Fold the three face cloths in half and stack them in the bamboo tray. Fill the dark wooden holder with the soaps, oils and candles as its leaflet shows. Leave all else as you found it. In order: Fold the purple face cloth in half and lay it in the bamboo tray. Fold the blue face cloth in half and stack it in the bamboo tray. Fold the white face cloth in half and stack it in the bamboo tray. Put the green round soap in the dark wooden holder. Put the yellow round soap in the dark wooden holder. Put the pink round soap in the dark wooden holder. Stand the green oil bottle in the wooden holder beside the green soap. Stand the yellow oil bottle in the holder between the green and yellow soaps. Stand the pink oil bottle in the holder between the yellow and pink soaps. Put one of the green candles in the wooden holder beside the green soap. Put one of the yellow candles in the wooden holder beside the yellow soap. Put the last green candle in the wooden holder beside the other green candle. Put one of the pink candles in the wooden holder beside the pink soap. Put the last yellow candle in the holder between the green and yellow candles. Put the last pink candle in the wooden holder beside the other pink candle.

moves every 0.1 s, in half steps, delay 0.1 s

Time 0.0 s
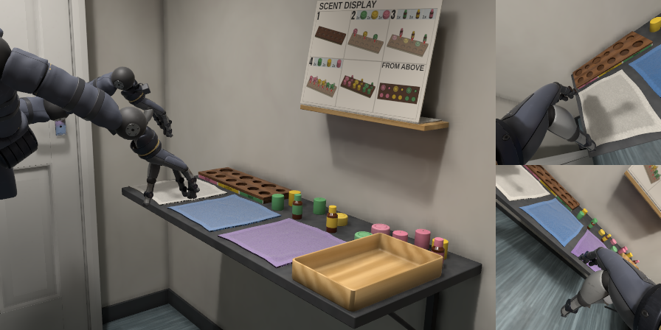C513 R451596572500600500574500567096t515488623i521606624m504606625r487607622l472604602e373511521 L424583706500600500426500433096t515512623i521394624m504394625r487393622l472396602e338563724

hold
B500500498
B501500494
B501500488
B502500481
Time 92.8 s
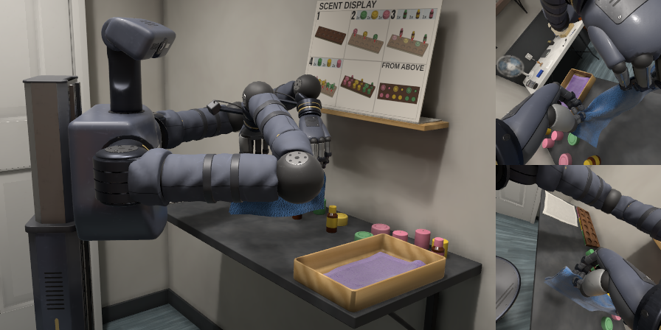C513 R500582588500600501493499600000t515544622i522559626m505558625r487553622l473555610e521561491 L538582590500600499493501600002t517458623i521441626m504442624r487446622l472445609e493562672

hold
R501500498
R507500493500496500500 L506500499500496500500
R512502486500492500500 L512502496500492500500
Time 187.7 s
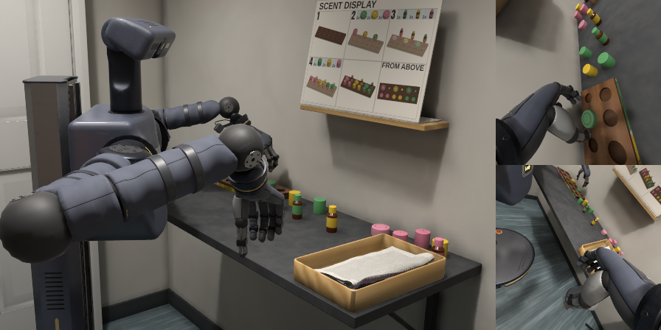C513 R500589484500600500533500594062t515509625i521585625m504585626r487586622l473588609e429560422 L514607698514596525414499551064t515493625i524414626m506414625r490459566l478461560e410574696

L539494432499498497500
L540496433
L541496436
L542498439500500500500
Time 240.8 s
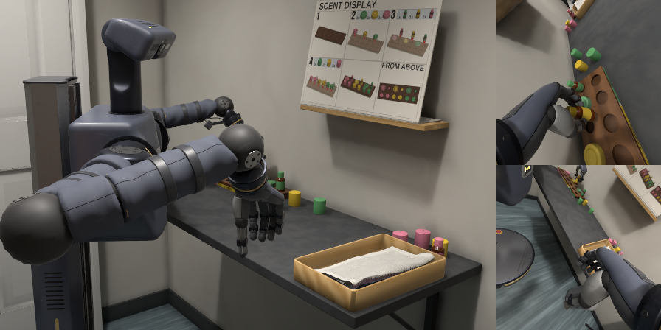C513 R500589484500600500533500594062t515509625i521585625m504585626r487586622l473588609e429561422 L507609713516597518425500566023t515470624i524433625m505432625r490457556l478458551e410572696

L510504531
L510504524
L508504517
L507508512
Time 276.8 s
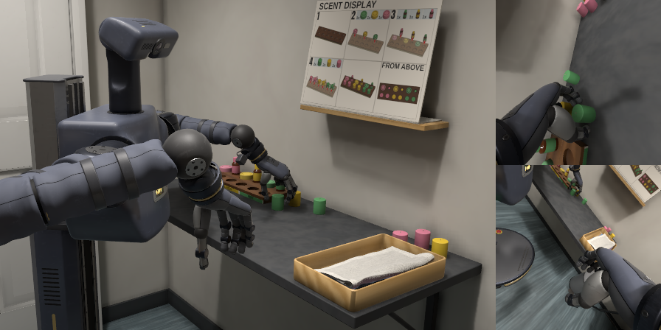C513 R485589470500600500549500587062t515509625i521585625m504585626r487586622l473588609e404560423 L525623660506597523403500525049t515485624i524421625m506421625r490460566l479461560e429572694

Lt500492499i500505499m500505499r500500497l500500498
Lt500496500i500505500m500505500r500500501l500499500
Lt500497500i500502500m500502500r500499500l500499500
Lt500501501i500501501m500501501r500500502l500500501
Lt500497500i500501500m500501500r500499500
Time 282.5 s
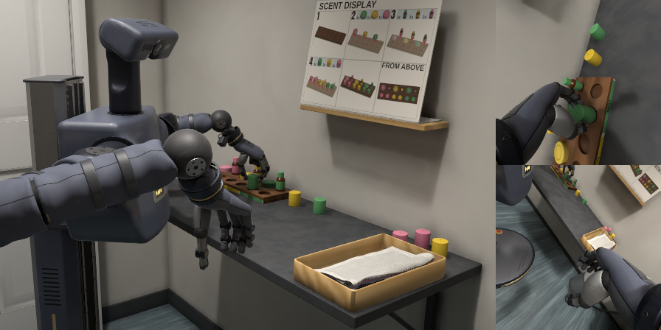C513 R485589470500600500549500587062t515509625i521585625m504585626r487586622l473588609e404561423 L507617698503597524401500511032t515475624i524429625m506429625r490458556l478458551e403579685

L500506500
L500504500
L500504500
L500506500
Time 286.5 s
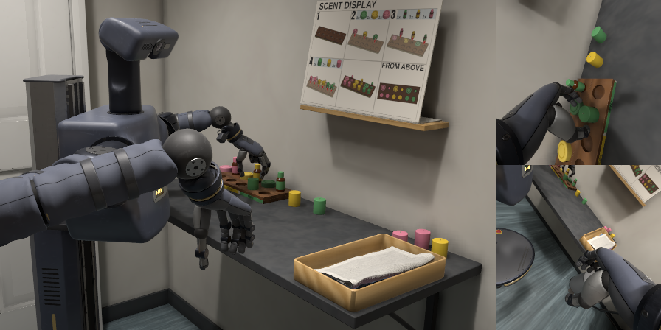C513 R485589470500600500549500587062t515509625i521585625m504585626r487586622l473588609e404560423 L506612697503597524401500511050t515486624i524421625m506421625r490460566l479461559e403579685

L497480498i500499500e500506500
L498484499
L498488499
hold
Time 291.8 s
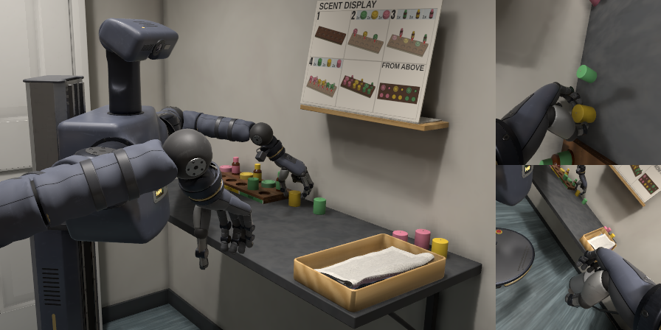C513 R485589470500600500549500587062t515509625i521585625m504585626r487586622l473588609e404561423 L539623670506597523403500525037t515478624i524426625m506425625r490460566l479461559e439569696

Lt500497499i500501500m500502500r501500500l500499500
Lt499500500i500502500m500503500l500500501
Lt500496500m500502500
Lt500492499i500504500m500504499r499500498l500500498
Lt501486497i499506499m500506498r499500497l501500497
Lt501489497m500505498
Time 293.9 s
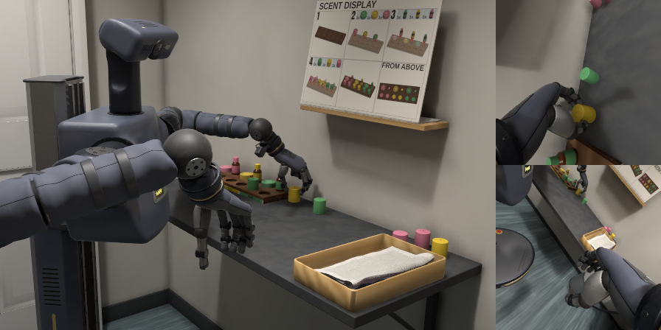C513 R485589470500600500549500587062t515509625i521585625m504585626r487586622l473588609e404561423 L538617670506597523403500525032t515475624i523428625m506428625r490458556l478458551e438569696

L495470497
L492472497
L484474499
L472474503500498500500
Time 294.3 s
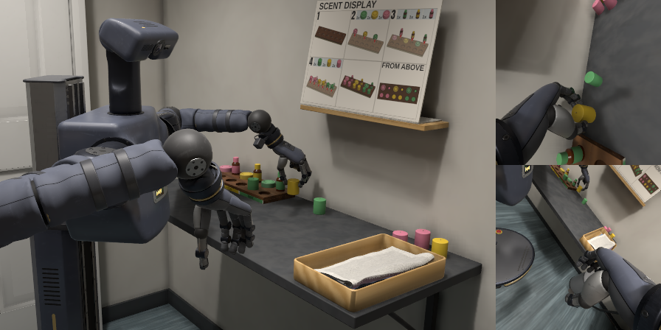C513 R485589470500600500549500587062t515509625i521585625m504585626r487586622l473588609e404561423 L537611669506597523403500525032t515475624i523428625m506428625r489458556l478458551e437569695

L458474512500494500500e460516495
L449476518500494500500e451522491
L446482526500494500500e446522487
L449488533
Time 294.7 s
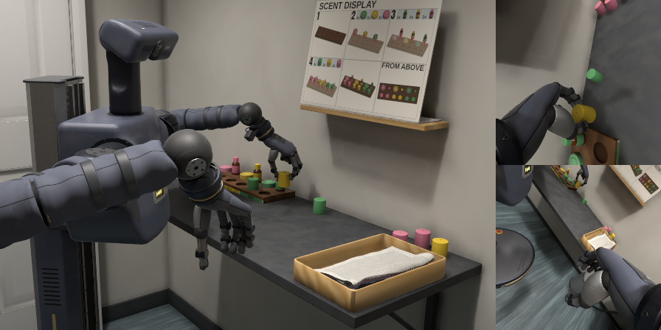C513 R485589470500600500549500587062t515509625i521585625m504585626r487586622l473588609e404561423 L528606672506597524402501521032t515475624i523428625m506428625r489458556l478458551e426573694

L453494541499496502500
L456498547499494502500
L453500555
L448500559502496501500e444520476
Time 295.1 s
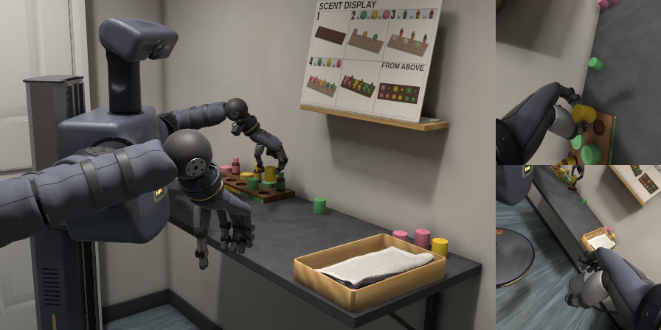C513 R485589470500600500549500587062t515509625i521585625m504585626r487586622l473588609e404561423 L517605682504597523402500518032t515475624i523428625m506428625r489458556l478458551e414576690

L447500561502494501500e449522475
L448500562e454516476
L448500562500496500500e461514476
L451500558500496500500
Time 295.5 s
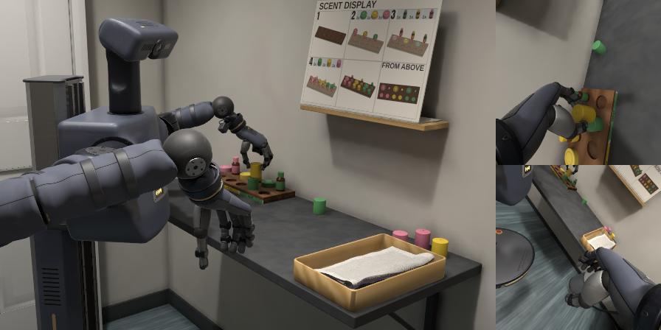C513 R485589470500600500549500587062t515509625i521585625m504585626r487586622l473588609e404561423 L506605695504597524401500515032t515475624i523428625m506428625r489458556l478458551e404580685

L457500553
L460500548500498500500
L465500544
L468504541502498501500
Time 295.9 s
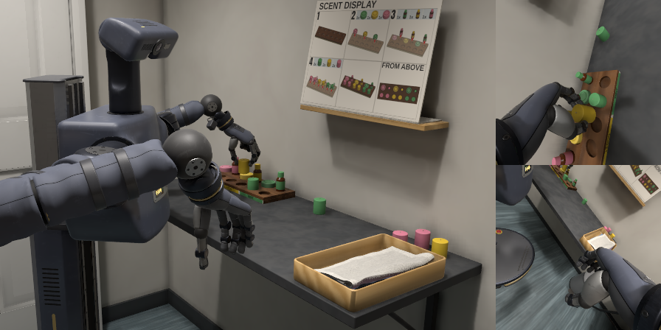C513 R485589470500600500549500587062t515509625i521585625m504585626r487586622l473588609e404561423 L497605707504597524401501513032t515475624i523428625m506428625r489458556l478458551e398582681

L470508537e491510492
L473510537499498502500
L475512536500498500500
L476514535
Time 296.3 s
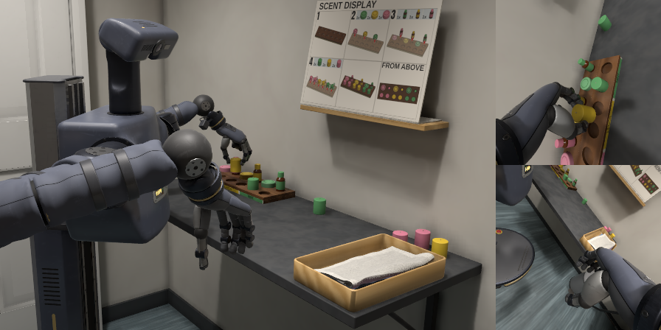C513 R485589470500600500549500587062t515509625i521585625m504585626r487586622l473588609e404561423 L490607715503597524401500512032t515475624i523428625m506428625r489458556l478458551e396583679

L478514529500498500500
L483514525
L489514519
L495514514
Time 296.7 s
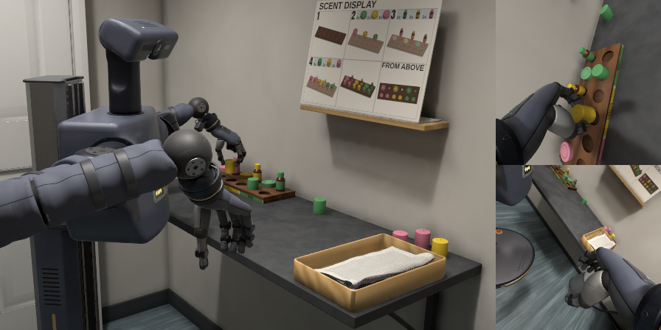C513 R485589470500600500549500587062t515509625i521585625m504585626r487586622l473588609e404561423 L486610722503597524401500511032t515475624i523428625m506428625r489458556l478458551e395584679

L502514508
L504514505
L505512503
L507512504
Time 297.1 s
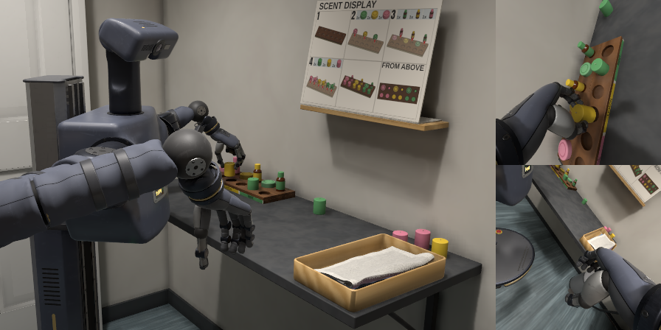C513 R485589470500600500549500587062t515509625i521585625m504585626r487586622l473588609e404561423 L487613724503597524401500511032t515475624i523428625m506428625r489458556l478458551e396585679

L505512503
L503508502
L502504501
hold
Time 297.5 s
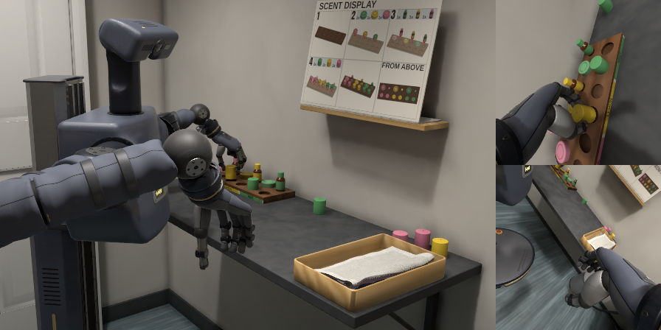C513 R485589470500600500549500587062t515509625i521585625m504585626r487586622l473588609e404561423 L488615724502597524401500511032t515475624i523428625m506428625r489458556l478458551e397585679

Li500506499m500505499r500499500
hold
hold
L500500500t501487497i499507499m500507499
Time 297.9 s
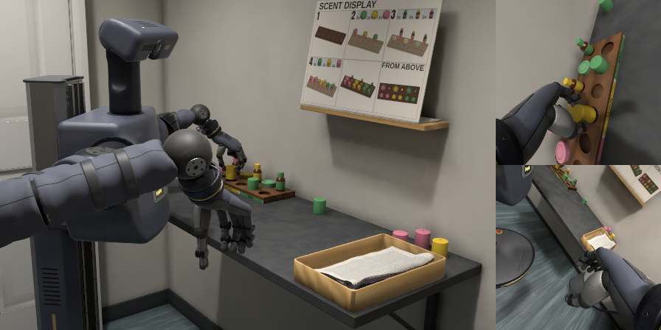C513 R485589470500600500549500587062t515509625i521585625m504585626r487586622l473588609e404561423 L488615724503597524401500511032t515475624i524428625m506428625r490457556l478458551e397585679

L501502498
L501506498
L500506500
L500506500
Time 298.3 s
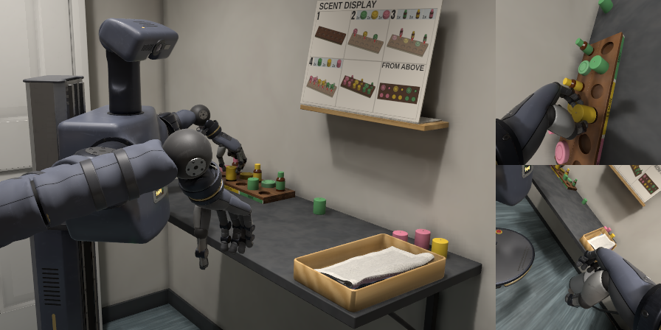C513 R485589470500600500549500587062t515509625i521585625m504585626r487586622l473588609e404561423 L488616724503597524401500511032t515475624i524429625m506428626r490457556l478458551e396585679

L500506500
L500506500
L500504500e503508499
L500504500
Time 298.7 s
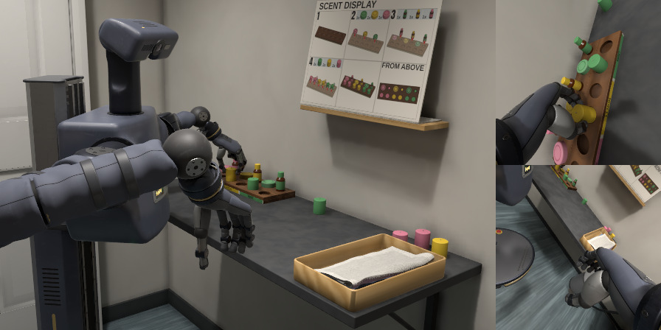C513 R485589470500600500549500587062t515509625i521585625m504585626r487586622l473588609e404561423 L488618724502597524401500511032t515475624i524429625m506428626r490457556l478458551e397586679

L500506500
L500506500
L500504500
L500504500
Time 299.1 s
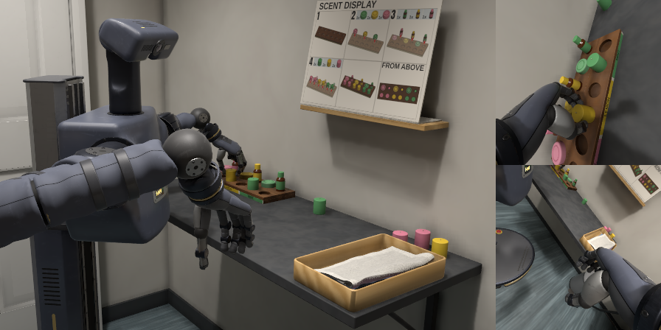C513 R485589470500600500549500587062t515509625i521585625m504585626r487586622l473588609e404561423 L488619724502597524401500511032t515475624i524429625m506428626r490457556l478458551e397587679

L500504500
Lt502487497i499507498
L500502500
hold
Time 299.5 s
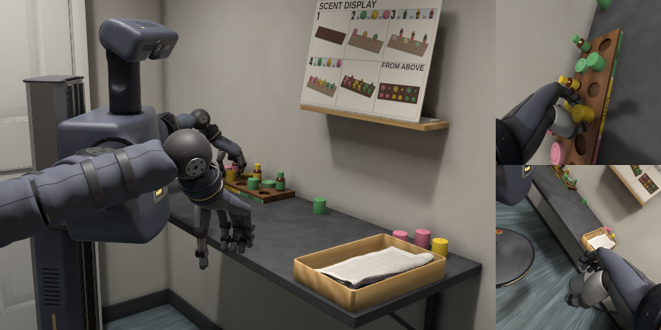C513 R485589470500600500549500587062t515509625i521585625m504585626r487586622l473588609e404561423 L488619724503597524401500511032t515475624i524429625m506428626r490457556l478458551e396587678

hold
Lt501490498i499505499m500505498
Lt500496500i500502500m500502500
Lt500501500i500499500m500499500
Lt500502500i500498500m500498500
Lt500502500i500497500m500497500
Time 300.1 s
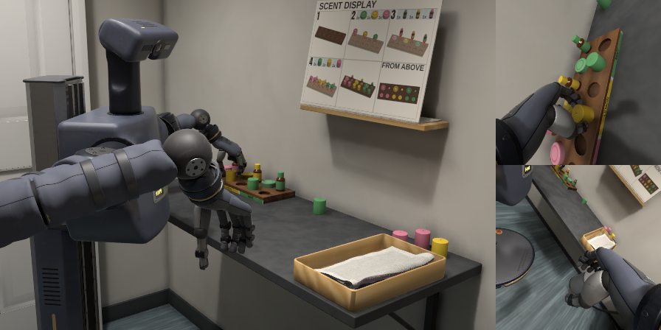C513 R485589470500600500549500587062t515509625i521585625m504585626r487586622l473588609e404561423 L488620724503597524401500511035t515477624i524428625m506427626r490457556l478458551e396587678

Lt500502500
Li500499500
Lt500502500r500501502l500501502
Lt500504500i500498500m500498500r501503504
Lr500502506l501502505
Lr500501503l501501504
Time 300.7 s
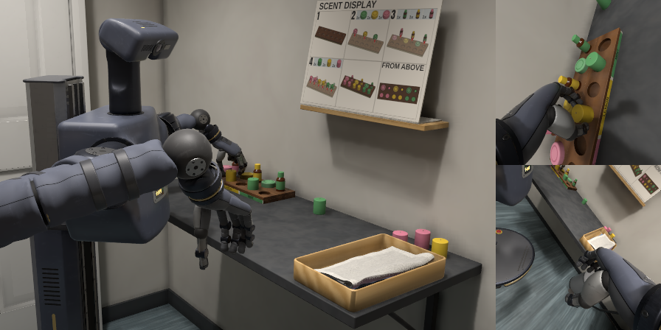C513 R485589470500600500549500587062t515509625i521585625m504585626r487586622l473588609e404561423 L488620724502597524401500511040t515480624i524425625m506425626r490458558l478459553e396587678

Lr500500502l500500503
Lt500502500i500498500m500498500r500500502l500500503
Lt500502500l500500502
Lr500500502
Lr500500502l501500501
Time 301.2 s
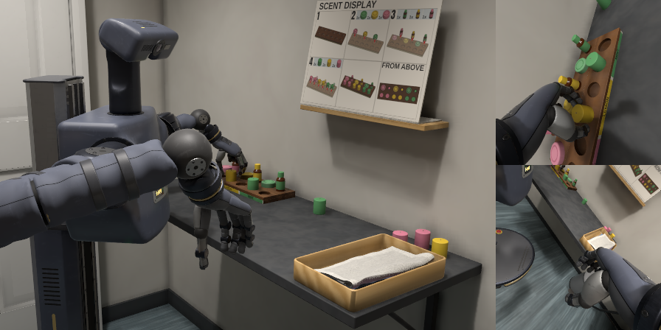C513 R485589470500600500549500587062t515509625i521585625m504585626r487586622l473588609e404561423 L488620724503597524401500511047t515484624i524422625m506422626r490460564l478460558e396587678

Lr500500502
Lr500500502
L500498500t500501500i500499500l500501501
L500494500
L500490500m500499500
L498486499
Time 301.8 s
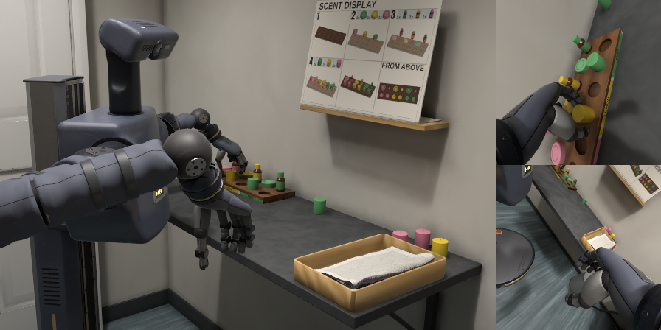C513 R485589470500600500549500587062t515509625i521585625m504585626r487586622l473588609e404561423 L488619724503597524401500511048t515485624i524421625m506422626r490460566l479461560e397587679

L499482497i500499500
L499480497
L498480499t500501500
L498480499
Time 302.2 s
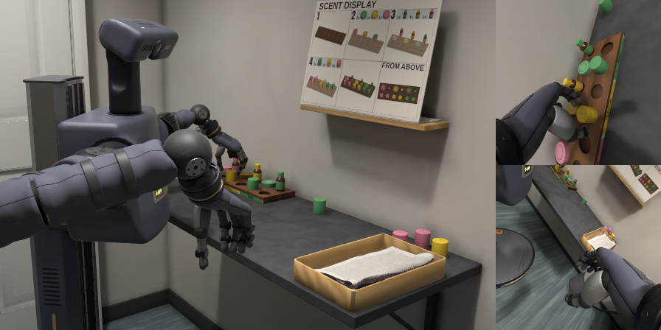C513 R485589470500600500549500587062t515509625i521585625m504585626r487586622l473588609e404561423 L488614724503597524401500511049t515485624i524421625m506421626r490460566l478461560e397585679

L497480498m500499499
L497480498
L496480499t501501500i500499500m500499500
L498484499
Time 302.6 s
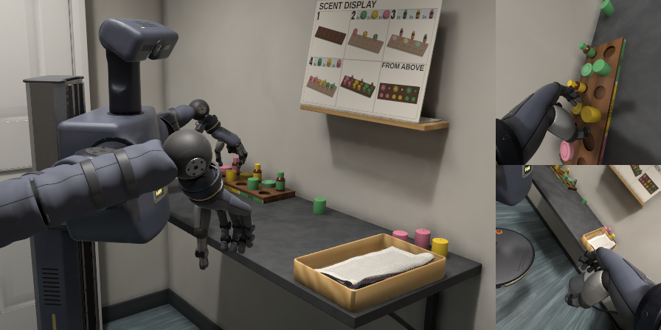C513 R485589470500600500549500587062t515509625i521585625m504585626r487586622l473588609e404561423 L487610724503597524401500511051t515486624i524421625m506420625r490460566l478461560e396583679

L498488499
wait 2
L500500500
hold
L501500498t500501500
L507498490e503508499
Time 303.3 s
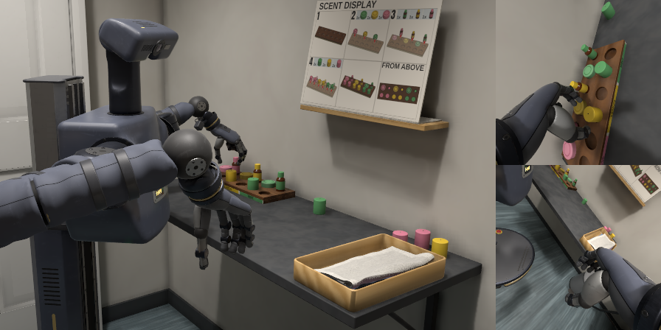C513 R485589470500600500549500587062t515509625i521585625m504585626r487586622l473588609e404561423 L487608723503597524401500511052t515486624i524420625m506420625r490460566l478461560e396583680

L513498477500502500500i500499500m500499500
L520498467
L521498461
L525496456500502500500
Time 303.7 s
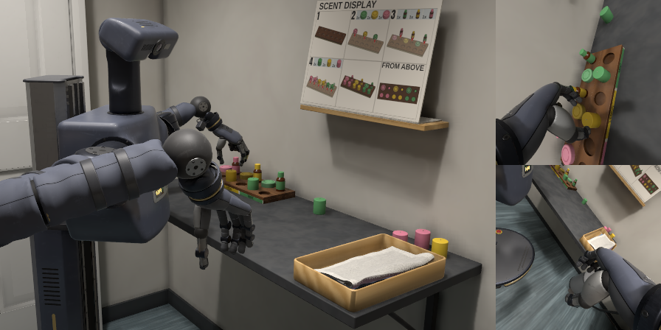C513 R485589470500600500549500587062t515509625i521585625m504585626r487586622l473588609e404561423 L490608718503597524401500512053t515487624i524419625m506419625r490460566l478461560e397583680

L527496453t500501500i500499500
L529496450500504500500
L533496448m500499500e513500509
L536496447t500501500
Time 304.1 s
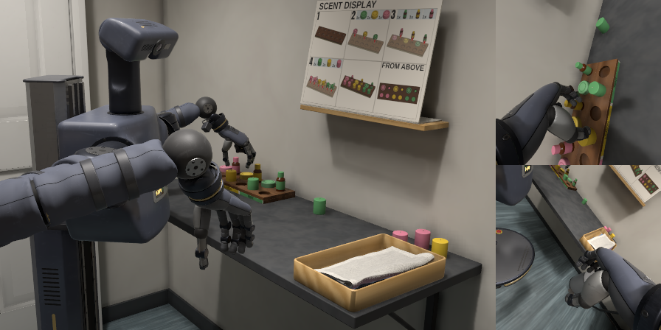C513 R485589470500600500549500587062t515509625i521585625m504585626r487586622l473588609e404561423 L496607707503597524401500514054t515488624i524418625m506419625r490460566l478461560e398582681

L535498449500502500500
L536498450500504500500
L539498454498504499500
L540500455498504499500
